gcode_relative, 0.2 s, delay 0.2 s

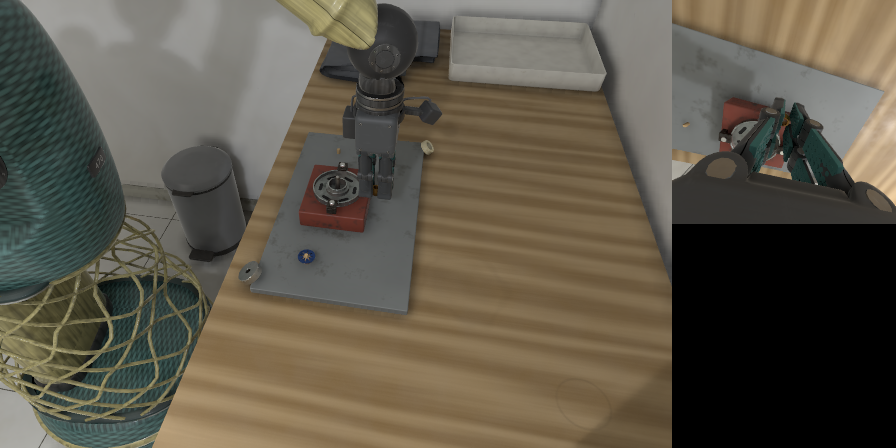R 711 -108 98, 1 -1 -100, -16 -99 0, 10. Camera 678 -658 601, -4 68 -74, 100 3 -3

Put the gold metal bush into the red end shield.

G91 G1 X-22.2 Y14.5 Z-0.9 A0.0 B0.0 C0.0 S0.3
